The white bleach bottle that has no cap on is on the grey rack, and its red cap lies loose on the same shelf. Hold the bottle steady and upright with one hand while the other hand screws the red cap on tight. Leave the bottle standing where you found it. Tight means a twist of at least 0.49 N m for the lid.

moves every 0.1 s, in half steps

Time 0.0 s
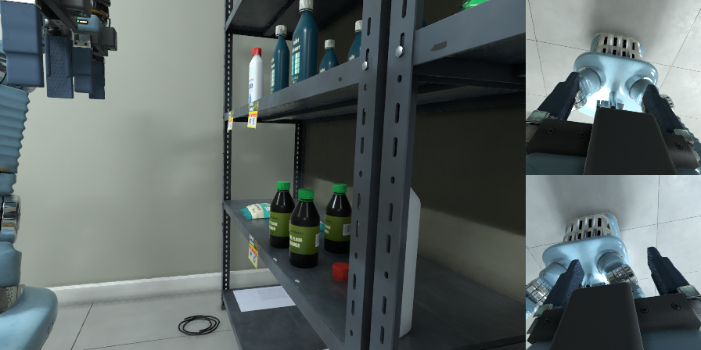C506 R439489346500600500527500404094e381466304 L419482410500600500527500404094e357463442

R498498499 L498498499500500500472
R505502504501502496500 L503506503501500496500
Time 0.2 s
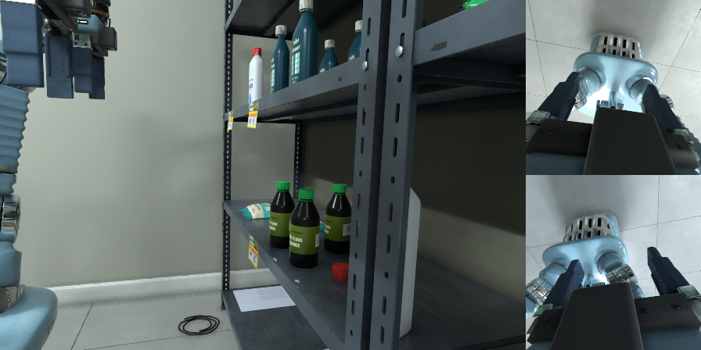C506 R439489346500600500527500404094e381466304 L419482410500600500527500404086e357463442

R516510509503504489500 L514520508503498489500
R530518517504508478500 L528536512506496479500
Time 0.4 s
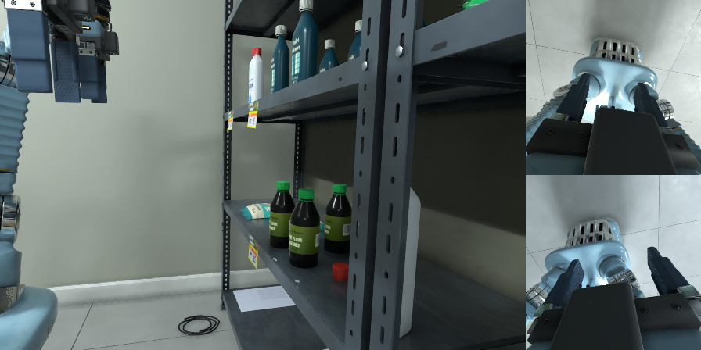C506 R442490347505600501525500403094e380466304 L421485411505600502528501404066e356463444

R543526523507512471500 L537552515509494471500
R553532526508514467500 L548562521510494466500
